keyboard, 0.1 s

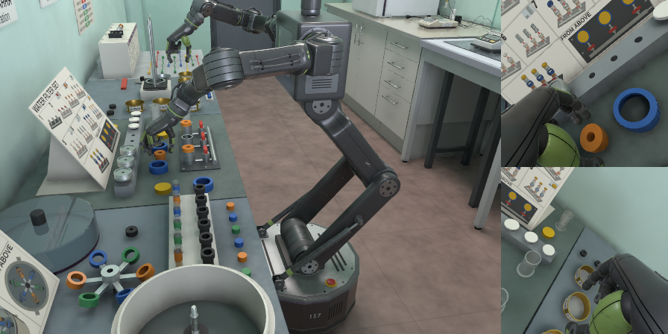R -284 394 1650, 0 100 0, -99 0 -17, 31, tips 15 15 124, 15 79 126, 6 44 74, -10 40 66, -21 39 59. L -296 591 1227, -2 100 -1, 99 2 17, 52, tips 15 -13 125, 24 -80 125, 6 -80 125, -10 -40 66, -22 -39 59. Base. Camera 1409, 0 47 88, 100 -1 0

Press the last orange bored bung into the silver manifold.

R> x1 L> f1
